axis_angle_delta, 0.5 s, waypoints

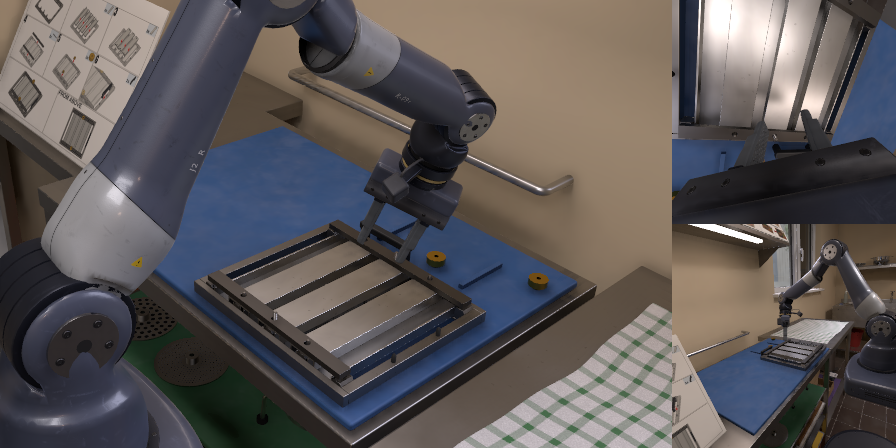R 520 20 94, -13 31 -94, -51 79 33, 46. Base. Camera -200 -623 694, 60 61 -51, 73 -68 5

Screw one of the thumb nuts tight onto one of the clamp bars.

position: 8.3 -0.4 -0.9; rotation: -0.20 -0.30 0.93 47.5
